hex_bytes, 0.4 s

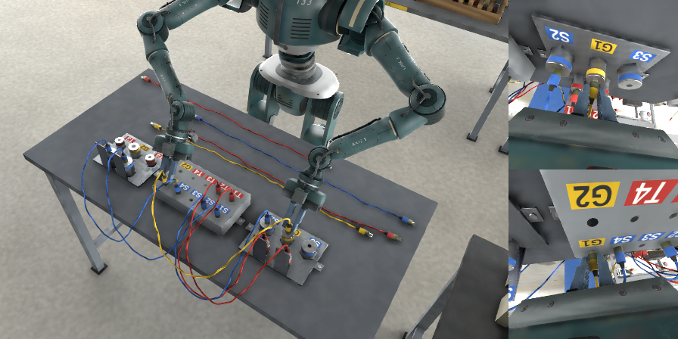R -240 992 847, -25 76 -60, 93 1 -37, 16. L 129 989 680, -35 76 -54, 83 -1 -56, 16. Base. Camera 1069, 2 74 67, 100 -3 0

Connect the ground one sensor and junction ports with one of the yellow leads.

86F80388B800800800FFF8757FE888800800800FF0800800800
